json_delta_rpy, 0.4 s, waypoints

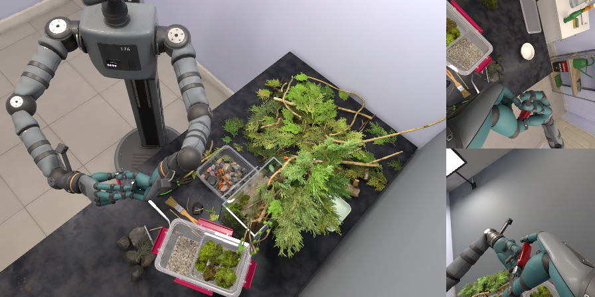R 549 76 1128, -20 97 -9, 73 21 65, 96, tips 15 -12 123, 24 106 124, 6 106 125, -10 40 66, -22 39 60. L 558 66 1136, -23 -95 -21, -57 -4 82, 11, tips 15 -28 124, 15 -62 126, 7 -45 63, -10 -43 56, -22 -42 51. Camera 925 277 2042, -48 7 -88, -1 100 8

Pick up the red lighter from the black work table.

{"right": {"position": {"x": -0.1, "y": 0.2, "z": 0.1}, "grip": 0.93, "thumb": {"thumb_x": 0.1, "thumb_y": 10.1, "thumb_z": 1.0}, "index": {"index_x": -0.1, "index_y": -4.0, "index_z": 1.0}, "middle": {"middle_x": -0.1, "middle_y": -8.9, "middle_z": 0.0}, "ring": {"ring_x": 0.0, "ring_y": 0.2, "ring_z": 0.2}, "little": {"little_x": 0.4, "little_y": 0.7, "little_z": 0.8}}, "left": {"position": {"x": 0.0, "y": -0.1, "z": 0.1}, "grip": 0.00, "thumb": {"thumb_x": 1.1, "thumb_y": -7.7, "thumb_z": -1.9}, "index": {"index_x": 1.3, "index_y": 8.4, "index_z": -2.8}, "middle": {"middle_x": 0.0, "middle_y": -0.1, "middle_z": 0.2}, "ring": {"ring_x": -0.2, "ring_y": -0.1, "ring_z": -0.3}, "little": {"little_x": 0.1, "little_y": 0.0, "little_z": -0.3}}}
